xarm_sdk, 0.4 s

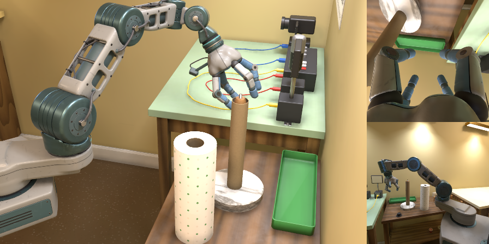R 742 -70 1012, 31 -52 -80, 95 9 31, 84, tips 0 -52 157, 50 0 157, 0 50 158, -50 0 157. Base. Camera -3 -954 1592, 45 74 -51, 85 -52 0
arm.set_servo_cartesian([742.4, -70.3, 1011.9, 158.9, 31.1, 84.3])
arm.set_gripper_position(443)
arm.move_thumb(0.0, -52.1, 157.2)
arm.move_index(50.0, 0.0, 157.3)
arm.move_middle(0.0, 50.5, 157.8)
arm.move_ring(-50.2, 0.0, 157.5)
base.move(0.0, 0.0, 0.0)

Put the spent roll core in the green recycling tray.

arm.set_servo_cartesian([746.8, -79.1, 1059.3, 147.5, 59.6, 74.1])
arm.set_gripper_position(509)
arm.move_thumb(0.0, -57.7, 157.0)
arm.move_index(57.6, 0.0, 157.0)
arm.move_middle(0.0, 57.5, 157.6)
arm.move_ring(-57.2, 0.0, 157.3)
